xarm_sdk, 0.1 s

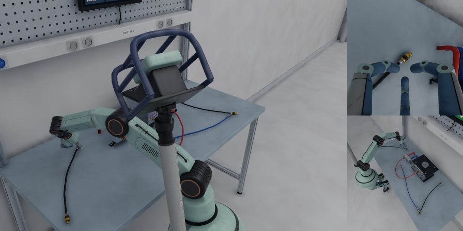R 680 6 53, 28 -50 -82, -55 -78 29, 26, tips 0 -21 132, 18 10 133, -18 11 133. Base. Camera -435 819 1009, 46 -73 -51, -83 -55 4
arm.set_servo_cartesian([680.4, 5.7, 52.7, 160.5, -29.8, -25.2])
arm.set_gripper_position(154)
arm.move_thumb(0.0, -20.8, 132.3)
arm.move_index(17.7, 10.4, 132.5)
arm.move_middle(-18.4, 10.5, 132.8)
base.move(0.0, 0.0, 0.0)

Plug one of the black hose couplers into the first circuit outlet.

arm.set_servo_cartesian([686.7, -3.3, 30.5, 159.7, -30.1, -24.2])
arm.set_gripper_position(157)
arm.move_thumb(0.0, -20.7, 132.3)
arm.move_index(17.9, 10.6, 132.7)
arm.move_middle(-18.7, 10.6, 132.9)
